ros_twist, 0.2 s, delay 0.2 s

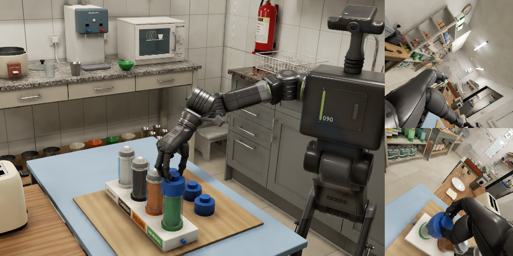R 646 -321 1048, 0 0 -100, 94 -34 0, 28, tips 16 25 124, 25 68 126, 6 68 125, -10 43 56, -22 42 51. L 517 219 1236, 31 -94 16, -94 -33 -5, 96, tips 15 12 123, 21 -106 124, 4 -106 125, -13 -107 122, -28 -104 102. Base. Camera 1593 293 1610, -81 -47 -35, -52 85 4

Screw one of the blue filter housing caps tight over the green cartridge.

right_twist: {linear: {x: 0.000, y: 0.000, z: 0.000}, angular: {x: 0.00, y: 0.00, z: 0.00}}
right_gripper: {position: 0.013}
right_thumb: {thumb_x: 0.000, thumb_y: 0.000, thumb_z: 0.000}
right_index: {index_x: 0.000, index_y: 0.000, index_z: 0.000}
right_middle: {middle_x: 0.000, middle_y: 0.000, middle_z: 0.000}
right_ring: {ring_x: 0.000, ring_y: 0.000, ring_z: 0.000}
right_little: {little_x: 0.000, little_y: 0.000, little_z: 0.000}
left_twist: {linear: {x: 0.000, y: 0.000, z: 0.000}, angular: {x: 0.00, y: 0.00, z: 0.00}}
left_gripper: {position: 0.096}
left_thumb: {thumb_x: 0.000, thumb_y: 0.000, thumb_z: 0.000}
left_index: {index_x: 0.000, index_y: 0.000, index_z: 0.000}
left_middle: {middle_x: 0.000, middle_y: 0.000, middle_z: 0.000}
left_ring: {ring_x: 0.000, ring_y: 0.000, ring_z: 0.000}
left_little: {little_x: 0.000, little_y: 0.000, little_z: 0.000}
cmd_vel: {linear: {x: 0.000, y: 0.000}, angular: {z: 0.00}}
